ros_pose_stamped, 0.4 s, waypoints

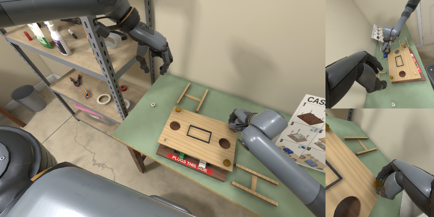R 531 -161 928, -1 0 -100, 98 18 -1, 13, tips 10 32 122, 25 63 124, 6 59 123, -13 40 61. L 469 178 1198, 0 0 -100, -34 94 0, 32, tips 17 -22 123, 26 -71 125, 6 -71 125, -13 -40 66. Base. Camera 119 25 1494, 57 20 -80, 34 -94 0
right_pose: {position: {x: 0.5305, y: -0.1610, z: 0.9276}, orientation: {x: -0.642, y: -0.767, z: 0.005, w: 0.003}}
right_gripper: {position: 0.0131}
right_thumb: {thumb_x: 0.0102, thumb_y: 0.0316, thumb_z: 0.1222}
right_index: {index_x: 0.0250, index_y: 0.0631, index_z: 0.1240}
right_middle: {middle_x: 0.0056, middle_y: 0.0593, middle_z: 0.1232}
right_ring: {ring_x: -0.0132, ring_y: 0.0402, ring_z: 0.0610}
left_pose: {position: {x: 0.4688, y: 0.1782, z: 1.1981}, orientation: {x: 0.172, y: -0.985, z: -0.001, w: 0.002}}
left_gripper: {position: 0.0323}
left_thumb: {thumb_x: 0.0171, thumb_y: -0.0222, thumb_z: 0.1233}
left_index: {index_x: 0.0257, index_y: -0.0712, index_z: 0.1247}
left_middle: {middle_x: 0.0056, middle_y: -0.0710, middle_z: 0.1246}
left_ring: {ring_x: -0.0131, ring_y: -0.0399, ring_z: 0.0663}
base: {forward: 0.0000, left: 0.0000, turn_left: 0.000}

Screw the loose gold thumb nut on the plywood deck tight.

right_pose: {position: {x: 0.5316, y: -0.1618, z: 0.9260}, orientation: {x: -0.709, y: -0.705, z: 0.007, w: 0.000}}
right_gripper: {position: 0.0002}
right_thumb: {thumb_x: 0.0240, thumb_y: 0.0614, thumb_z: 0.1101}
right_index: {index_x: 0.0240, index_y: 0.0476, index_z: 0.1189}
right_middle: {middle_x: 0.0056, middle_y: 0.0481, middle_z: 0.1181}
right_ring: {ring_x: -0.0133, ring_y: 0.0412, ring_z: 0.0574}
left_pose: {position: {x: 0.4697, y: 0.1778, z: 1.1976}, orientation: {x: 0.168, y: -0.986, z: -0.001, w: 0.002}}
left_gripper: {position: 0.0322}
left_thumb: {thumb_x: 0.0168, thumb_y: -0.0217, thumb_z: 0.1233}
left_index: {index_x: 0.0258, index_y: -0.0711, index_z: 0.1247}
left_middle: {middle_x: 0.0056, middle_y: -0.0712, middle_z: 0.1243}
left_ring: {ring_x: -0.0132, ring_y: -0.0400, ring_z: 0.0661}
base: {forward: 0.0000, left: 0.0000, turn_left: -0.001}
